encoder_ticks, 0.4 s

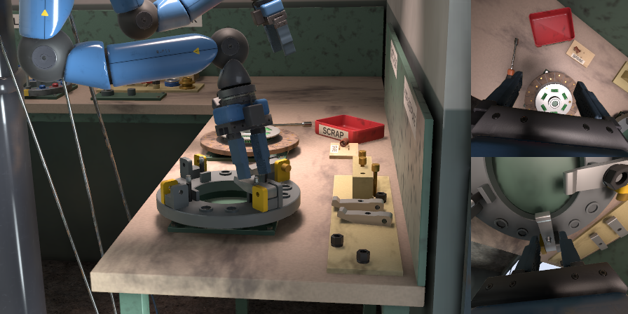R joints -3 -14 110 -15 -87 61, 381 -258 109, 16 -26 -95, 85 52 0, 36. L joints 17 10 108 6 -100 172, 534 334 244, 33 -1 -95, 13 -99 5, 94. Torso joints 845. Base. Camera 222 -1558 511, 9 96 -28, 99 -10 -2
2012,1885,3298,1874,1059,2744,36,2247,2167,3273,2119,911,4010,94,845,0,0,2048

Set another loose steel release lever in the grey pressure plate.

2080,2009,3223,1940,1008,2544,36,2246,2167,3271,2119,911,4011,94,845,0,0,2048
